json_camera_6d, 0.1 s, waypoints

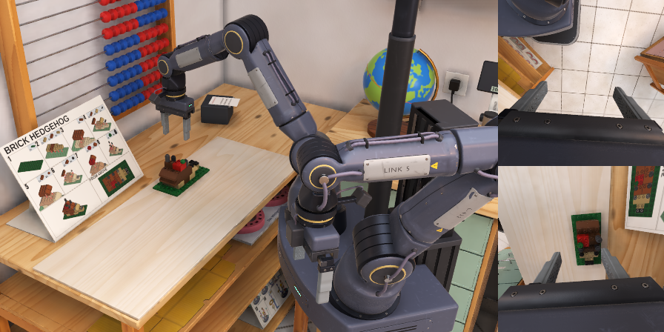R -224 -102 1797, -2 86 50, -87 -26 41, 66. L 109 191 1039, -1 87 50, 26 48 -84, 110. Base. Camera 1021, 1 -87 -50
{"right": {"position": [-0.224, -0.102, 1.797], "rotation": [-0.485, 0.432, -0.761, -0.874, -0.261, 0.409], "gripper": 0.066}, "left": {"position": [0.109, 0.191, 1.039], "rotation": [0.966, -0.119, 0.231, 0.259, 0.484, -0.836], "gripper": 0.110}, "base": [0.000, 0.000, 0.000]}

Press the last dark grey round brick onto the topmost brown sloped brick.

{"right": {"position": [-0.221, -0.103, 1.795], "rotation": [-0.486, 0.438, -0.757, -0.874, -0.253, 0.415], "gripper": 0.066}, "left": {"position": [0.108, 0.191, 1.039], "rotation": [0.966, -0.118, 0.231, 0.259, 0.485, -0.835], "gripper": 0.110}, "base": [0.000, 0.000, 0.001]}
